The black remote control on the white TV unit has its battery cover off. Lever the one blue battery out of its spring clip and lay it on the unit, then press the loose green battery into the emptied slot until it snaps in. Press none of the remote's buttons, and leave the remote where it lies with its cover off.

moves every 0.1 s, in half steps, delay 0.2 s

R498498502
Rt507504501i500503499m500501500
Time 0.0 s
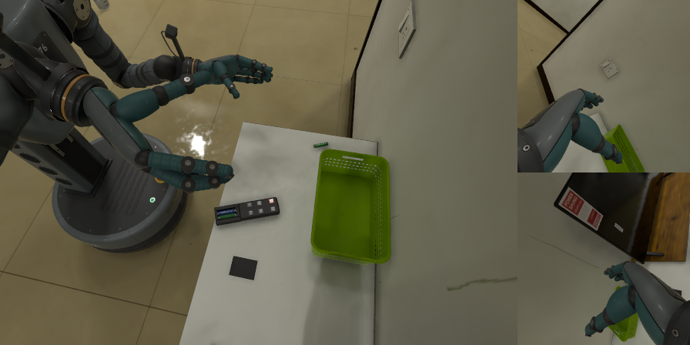C562 R484565300596510525520532407096t515488623i521606624m504606625r487607622l472604602e402570259 L494625377574502432433489427096t515512623i521394624m504394625r487393622l472396602e394657421

Rt537527501i501509496m500509499r500504499 L498498502
Rt557557487i503525486m500522495r499513495l497504497 L498498502
Rt548581466i505530479m500538483r497528485l494509493
Rt508585454i504527478m500534480r496530480l490516486
Rt485558465m501520484r496520485l491516485
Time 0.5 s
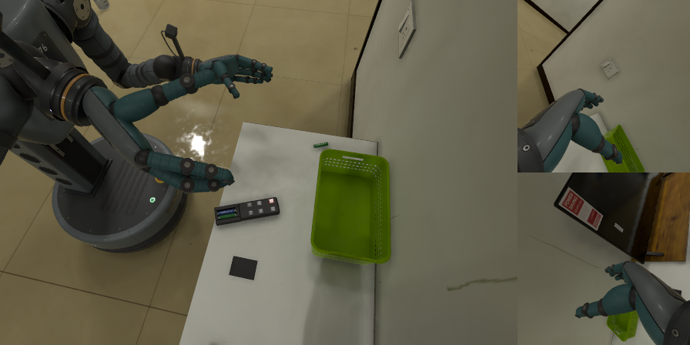C562 R484564300596510525520532408080t566528618i523622616m504624622r487616618l470606602e402570259 L494625377574502432433489427096t515512623i521394624m504394625r487393622l472396602e394657421

Rt480528484i501505495m501508492r498509492l495507493
Rt488508496i499499501m500501499l498502497
Rt495494506i493475519m499479515r500491507l499498501
Rt493479512i490442527m499425519r503445521l502477513
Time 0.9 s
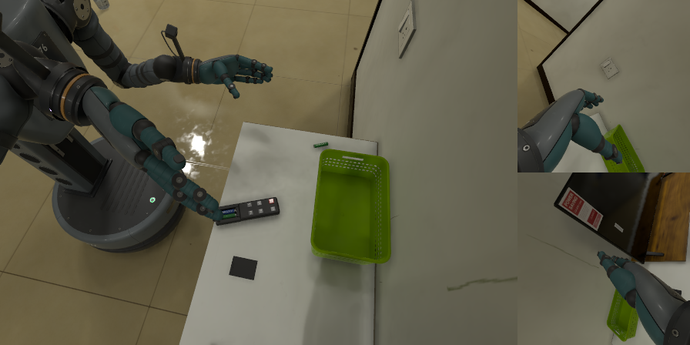C562 R484564300596510525520532408031t561600576i526640601m505652603r483643600l462619590e402570259 L494625377574502432433489427096t515512623i521394624m504394625r487393622l472396602e394657421

Rt484465511i494422518m501400483r506407496l510438506
Rt472457500i498440505m503424454r507416457l515426475
Rt473464495m502470456r504458449l511452455
Rt482480494l507485468
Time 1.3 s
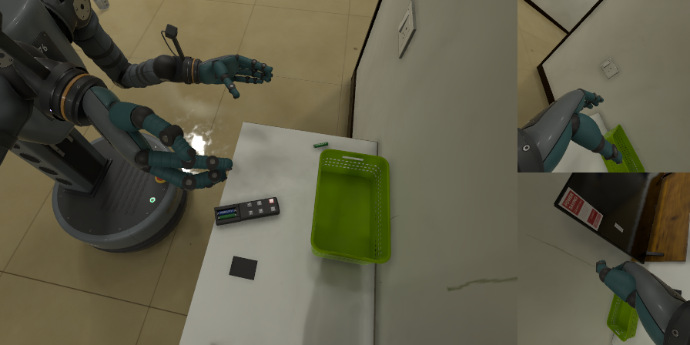C562 R484564300596510525520532408000t546574589i516570629m505557607r488562610l469569604e402570259 L494625377574502432433489427096t515512623i521394624m504394625r487393622l472396602e394657421

Rt491491497i500496499l503499489
Rt497497497m500500498r500500497l501501495
Rt498498498i501496499l500501496 Lt507496501i500497499m500499500
Lt537474501i501491496m500491499r500496499
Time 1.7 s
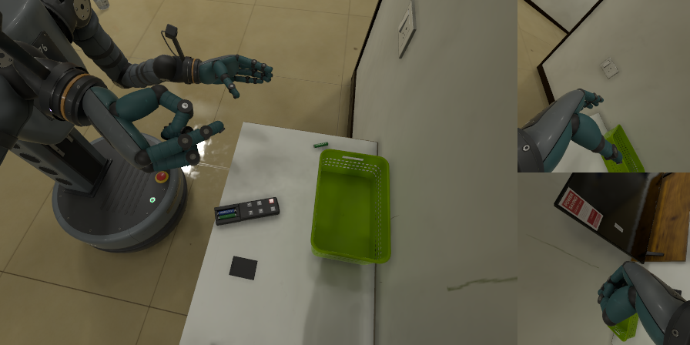C562 R484564300596510525520532408000t523546582i517552626m506544575r490540568l478538563e402570259 L494625377574502432433489427096t515512623i521394624m504394625r487393622l472396602e394657421

Rt499499499i500498499 Lt557443487i503475486m500478495r499487495l497496497
Lt548419466i505470479m500462483r497472485l494491493
Lt508414454i504473478m500466480r496470480l490484486
Ri500499500 Lt485441465i503485485m500479484l491484485
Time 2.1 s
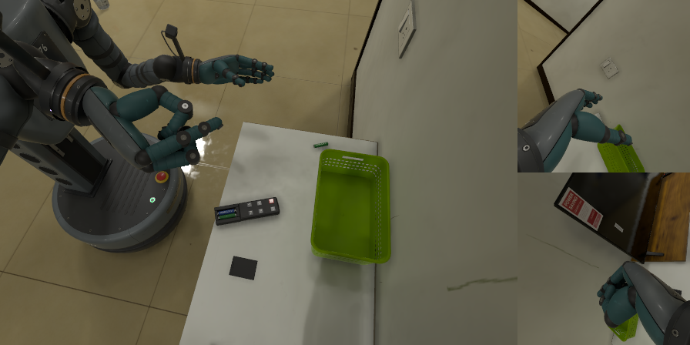C562 R484564300596510525520532408000t521544580i517548624m506544574r490540566l477539560e402570259 L494625377574502432433489427080t566472618i523378616m504376622r487383618l470394602e394657421

Ri500498500 Li501495495r498491492l495493493
Ri500499500 Lt488492497i499501501m500499499l498498497
Ri500501500 Lt495506506i493524518m500522515r500510509l499502501
Lt493521512i491558527m500575518r502553522l502523513
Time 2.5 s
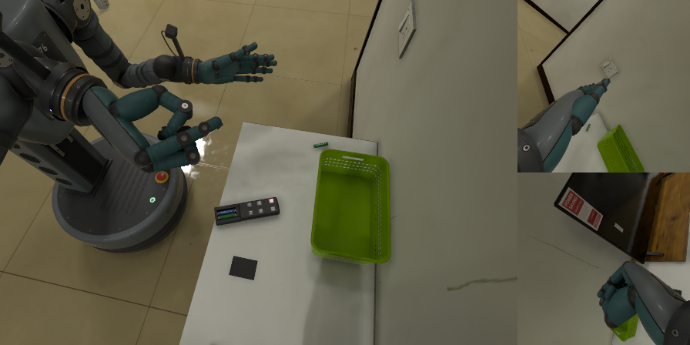C562 R484564300596510525520532408000t521544580i517547624m506544574r490540566l477539559e402570259 L494625377574502432433489427030t561400576i526360602m504348603r483357599l462381590e394657421

Lt484535511i493577518m502600483r506592498l510562506
Ri500502501 Lt472542500i497559504m503575454r507584457l515574475
Ri500502501 Lt473535493m503530457r504544450l511548455
Lt482522495i501510498m501505481l507515468
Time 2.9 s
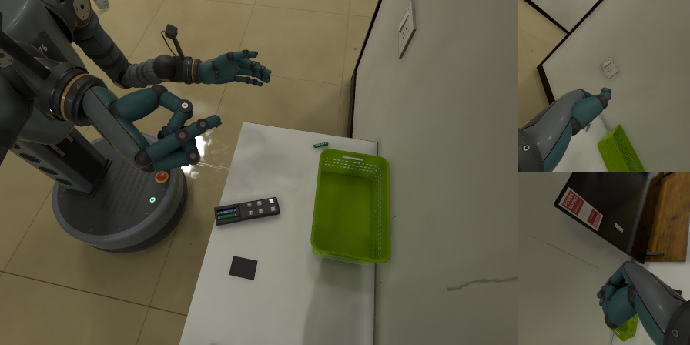C562 R484564300596510525520532407000t521544580i518546624m506544574r490540566l477539559e402570259 L494625377574502432433489427000t546425589i516430629m504443606r488437612l469431604e394657421

Lt493509496i500502499m500501494l503501489
Lt494502497i500503499r500500495l501500495
R500500502 Lt497502498i500502500l500499496
R499504504502498502500 Lt498502499i500502500
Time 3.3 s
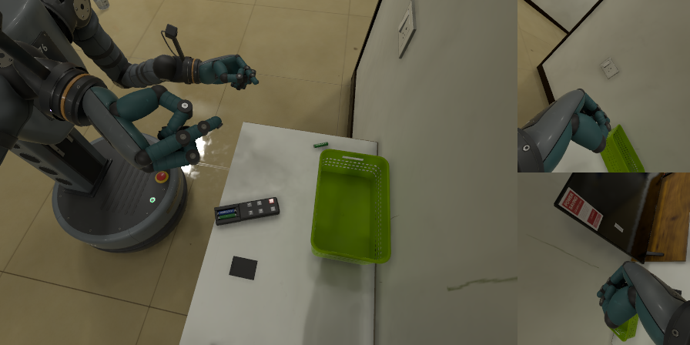C562 R484564300596510525520532408000t521544580i518548625m506544574r490540566l477539559e402570259 L494625377574502432433489427000t524454583i517450625m506456575r490460570l477462563e394657421

R501512508505496505500 Lt499501499i500501500
R502520512509494507500
R501526518513490510500
R500534524516488515500
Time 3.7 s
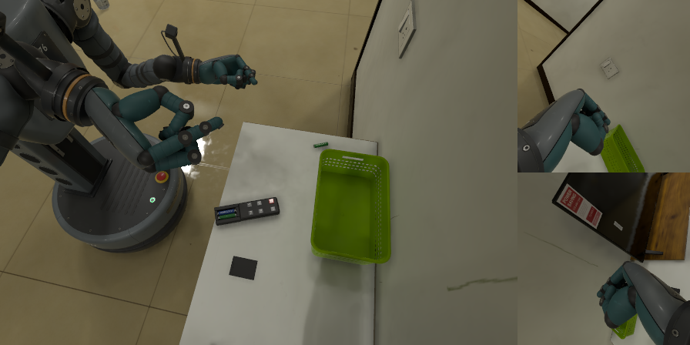C562 R484567301596511527521535409000t521544580i518548625m506544574r490540566l477539559e402571259 L494625377574502432433489427000t521456581i517452625m506456574r490460566l477461559e394657421

R499540530520486517500
R499546536523484520500e500506498
R494550542529482523500
R489550549533480523500
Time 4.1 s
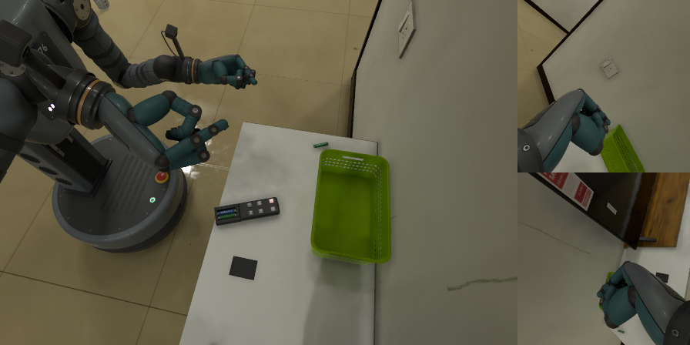C562 R485574306592517536524547415000t521544580i518548625m506544574r490540566l477539559e403573258 L494625377574502432433489427000t521456580i517453624m506456574r490460566l477461559e394657421

R484550554539480526500
R479548559542480531500
R472544563548480532500e500516498
R467536568551482534500e499518494
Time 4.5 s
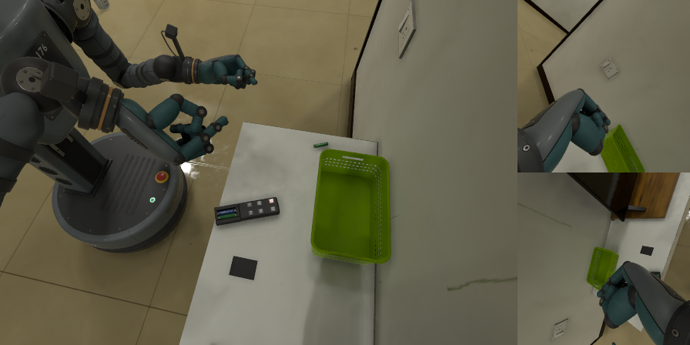C562 R482587319580521556523575438000t521544580i518548625m506544574r490540566l477539559e403577257 L494625377574502432433489427000t521456580i517453624m506456574r490460566l477461559e394657421

R461526569557484537500e501520496
R459514571561484538500e501524496
R459502567565488538500e499524496
R460488563568490543500e499524496
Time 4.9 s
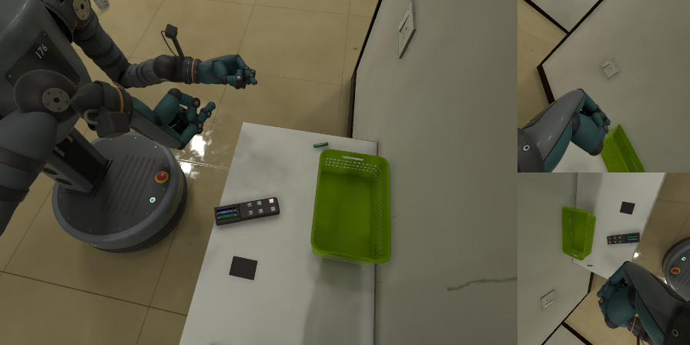C562 R474594335567514573506597476000t521544580i518548625m506544574r490540566l477539559e403581257 L494625377574502432433489427000t521456580i517453624m506456574r490460566l477461559e394657421

R463474555572494545500e499530496
R471460546574498548500e499532496
R479450533575502550500e495528495
R491444521575506552500e496528497
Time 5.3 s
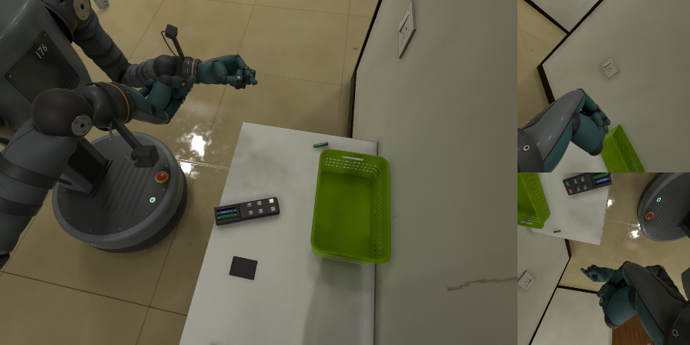C562 R466589348562494578473592528000t521544580i518548625m506544574r490540566l477539559e403587256 L494625377574502432433489427000t521456580i517453624m506456574r490460566l477461559e394657421

R503444507575508554500e496530497
R515444492576512556500e496530499
R528448478574516558500e492532497
R540458466574518562500e494530499
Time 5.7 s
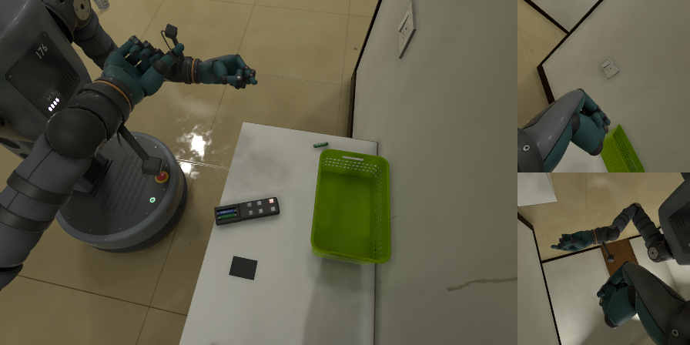C562 R465576351572479566447545572000t521544580i518548625m506544574r490540566l477539559e402592255 L494624377574502432433489427000t521456580i517453624m506456574r490460566l477461559e394657421

R549470455571520565500e490530497
R555486446569520567500e494528501
R556502438566522569500
R556518436564524570500
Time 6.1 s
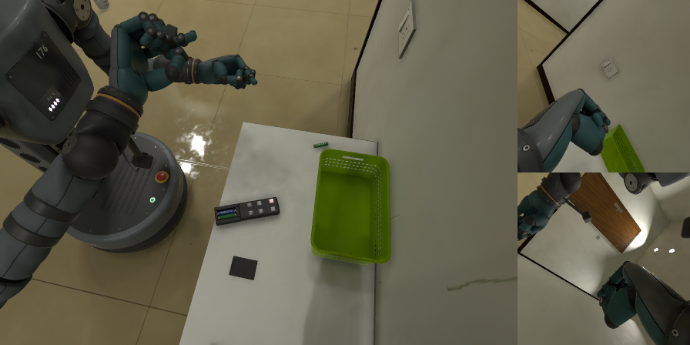C562 R476569342589489544454474585000t521544580i518548625m506544574r490540566l477539559e400598255 L494624377574502432433489427000t521456580i517453624m506456574r490460566l477461559e394657421

R552534437562524572500
R546552440560522574500e490526500
R535564445558522574500
R523576453552520573500
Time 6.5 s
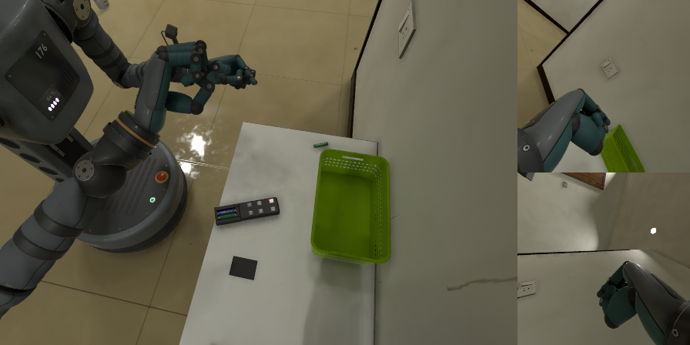C562 R488576327593523530499422562000t521544580i518548625m506544574r490540566l477539559e397603254 L494625377574502432433489427000t521456580i517453624m506456574r490460566l477461559e394657421

R512580459548518570500e488518500
R501582468544518569500e490520500
R491580478540516567500e492516501
R482576485537514562500e492512501
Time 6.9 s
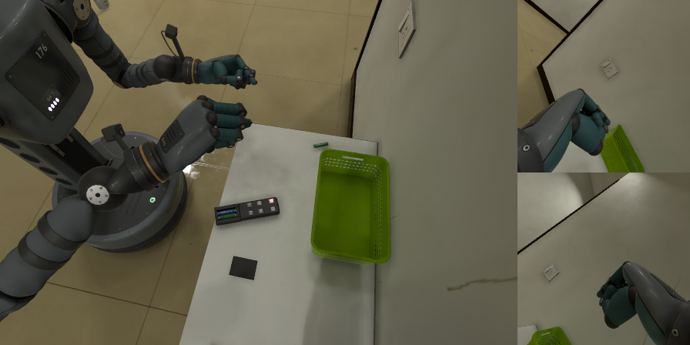C562 R492594316574558534552418525000t521544580i518548625m506544574r490540566l477539559e394607254 L494624377574502432433489427000t521456580i517453624m506456574r490460566l477461559e394657421

R475572490532512557500e492510501
R470564495526508553500e492510501
R467554501523506548500e496508501
R467548503520506543500e494506499
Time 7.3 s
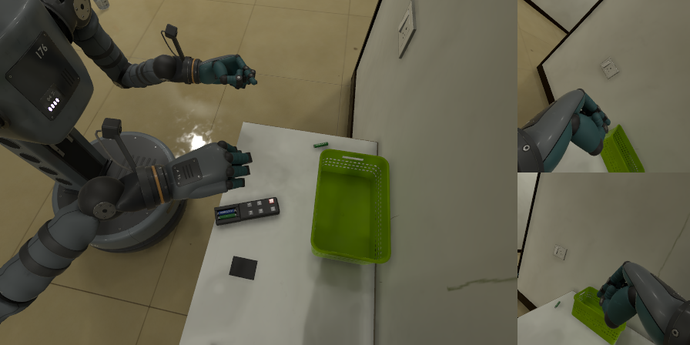C562 R487612314546576547586448500000t521544580i518548625m506544574r490540566l477539559e392610254 L494624377574502432433489427000t521456580i517453624m506456574r490460566l477461559e394656421

R467540503517504537500e492506499
R471530504514504530500e496506501
R475522504511502524500e498506502
R481516505507502517500
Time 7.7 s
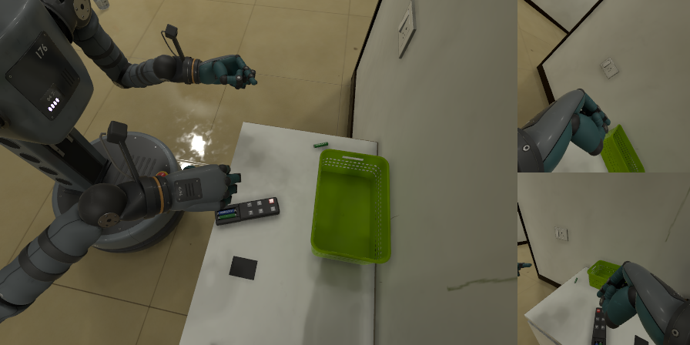C562 R479622314524579557597478490000t521544580i518548625m506544574r490540566l477539559e390611254 L494624377574502432433489427000t521456580i517453624m506456574r490460566l477461559e394656421

R488510502504502513500
R493506503503500507500
hold
hold
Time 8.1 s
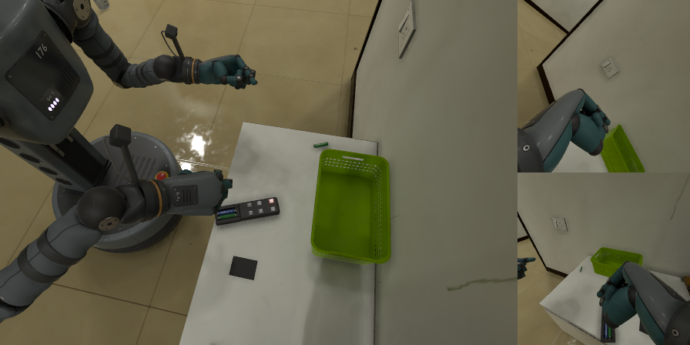C562 R475625315515578561599491488000t521544580i518548625m506544574r490540566l477539559e390612254 L494625377574502432433489427000t521456580i517453624m506456574r490460566l477461559e394657421

hold
hold
hold
R498498502
hold
R498498502
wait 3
L500500500
L501502496502502500500
L504506488508506501500e510500500
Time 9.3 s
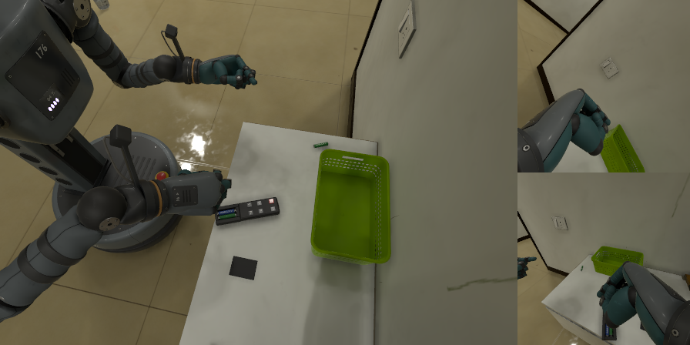C562 R475626315515578561599491488000t521544580i518548625m506544574r490540566l477539559e390612254 L494625377574502432433489427000t521456580i517453624m506456574r490460566l477461559e394657421

L507508483512508502500e514500498
L510510477516510504500e521500497
L512514472519514505500e527498498
L513518466524518504500e530498501
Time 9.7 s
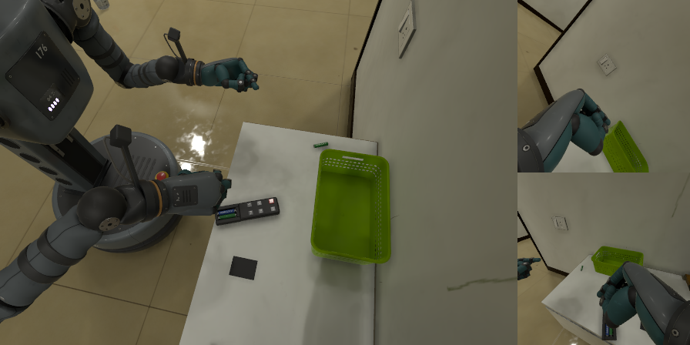C562 R475626315515578561599491488000t521544580i518548625m506544574r490540566l477539559e390612254 L496626374570508429430493429000t521456580i517453624m506456574r490460566l477461559e396657421

L514518460526522502500e535496499
L515520454528526502500e539494498
L514520449532528503500e541492496
L510520447534532501500e544490492
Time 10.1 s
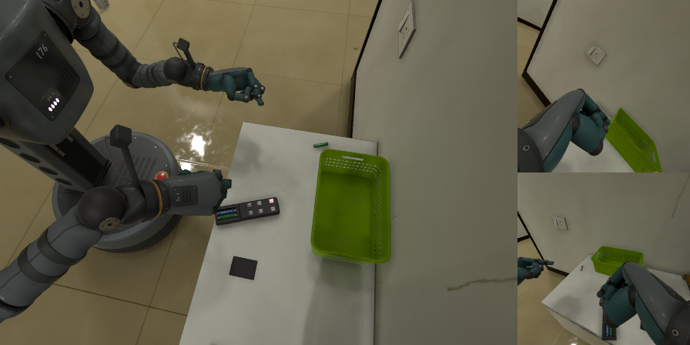C562 R475626315515578561599491488000t521544580i518548625m506544574r490540566l477539559e390612254 L499632363557526422418504442000t521456580i517453624m506456574r490460566l477461559e404656420

L507520442535536497500e546490493
L505520440535538495500e550488491
L503516438535542493500e550484489
L501512439534544489500e550480487
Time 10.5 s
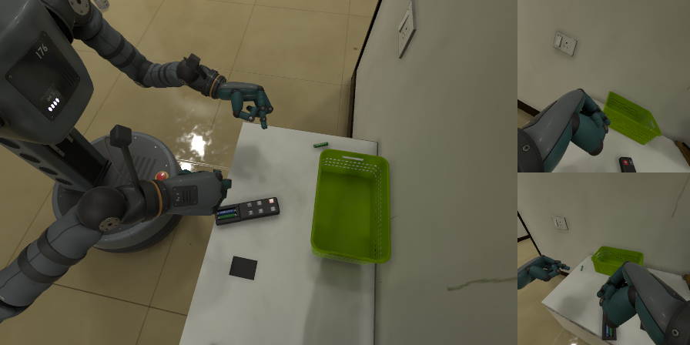C562 R475626315515578561599491488000t521544580i518548625m506544574r490540566l477539559e390612254 L500637350536547419407517469000t521456580i517453624m506456574r490460566l477461559e414654418

L497508441532546487500e550478487
L496502445529548484500e551476485
L496496449527548480500e549474485
L493492452524546477500e547472487
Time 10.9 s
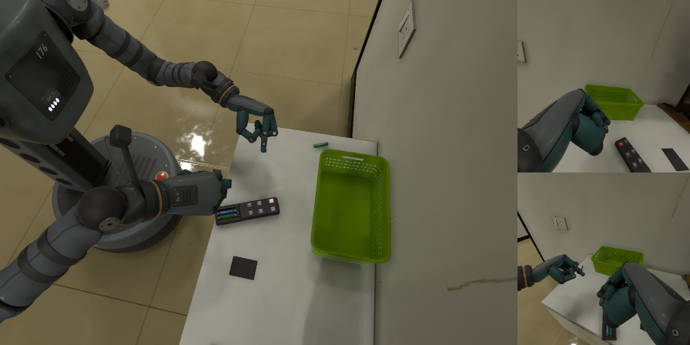C562 R475626315515578561599491488000t521544580i518548625m506544574r490540566l477539559e390612254 L499640337513564424405530508000t521456580i517453624m506456574r490460566l477461559e425649415

L494490459520546475500e544470489
L495488467518544472500e542468488
L496484471514542472500e540468490
L500482476512538474500e536468489
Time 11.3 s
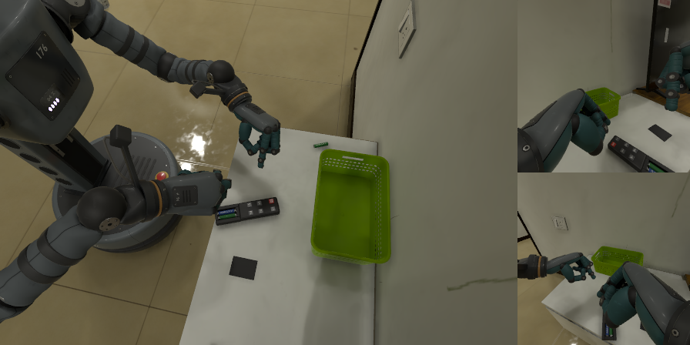C562 R475626315515578561599491488000t521544580i518548625m506544574r490540566l477539559e389612254 L498639328501575434421542546000t521456580i517453624m506456574r490460566l477461559e435642413

L501480480508534473500
L500478484506532475500
L502478488504530474500
L503478490502526476500e523474493
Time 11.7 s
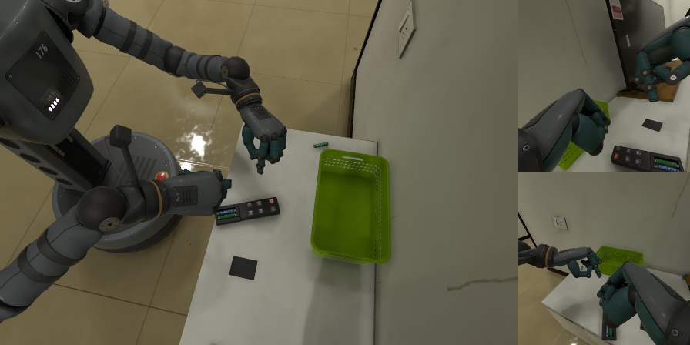C562 R475626315515578561599491488000t521544580i518548625m506544574r490540566l477539559e389611254 L498635323499580440446551567000t521456580i517453624m506456574r490460566l477461559e442635410

L505480493499522480500e521476495
L505480497499518482500e517478495
L505480497498514484500e513482494
L505484497498512486500e511484496
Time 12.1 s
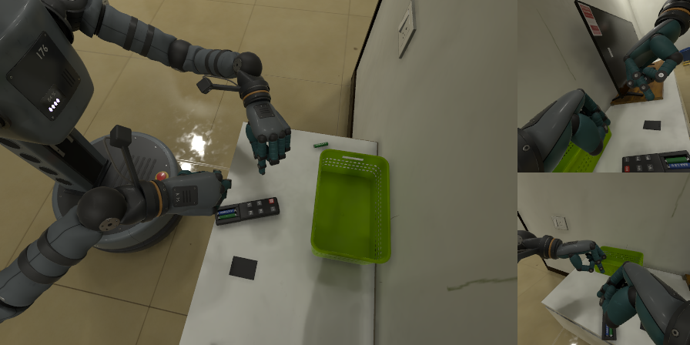C562 R475626315515578561599491488000t521544580i518548625m506544574r490540566l477539559e389612254 L499631321502580440468558575000t521456580i517453624m506456574r490460566l477461559e447630409

L502488498498510488500e509488495
L502490500497506491500e505492497
hold
hold
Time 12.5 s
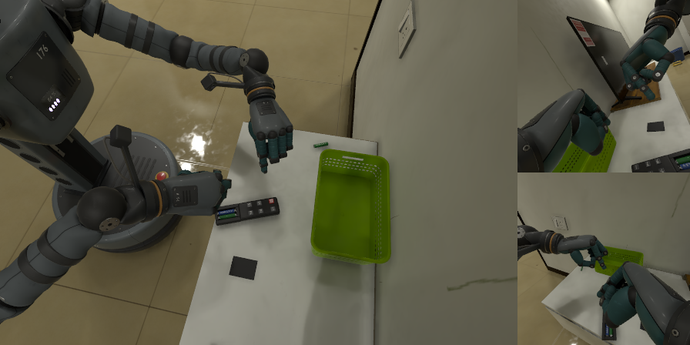C562 R475626315515578561599491488000t521544580i518548625m506544574r490540566l477539559e389612254 L500628320505579438479561576000t521456580i517453624m506456574r490460566l477461559e449627409

L498498502500500500500
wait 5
L498498502
hold
hold
hold
R498506502e504508503 L498506502e500506500
R498518502e504520503 L498518502e500518500
